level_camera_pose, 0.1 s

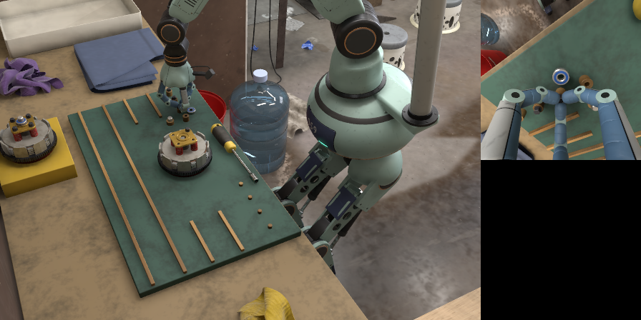R -170 905 1228, 0 100 -1, -58 -1 -82, 6, tips 0 -11 132, 10 5 133, -10 6 132. Base. Camera 940, 0 67 74, 100 0 0
R458726557500600499442499418006t500500500i500500500m500500500 B500500500

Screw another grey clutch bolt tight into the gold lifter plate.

R458724557500600499442499418000t500504497i492496494m507496494
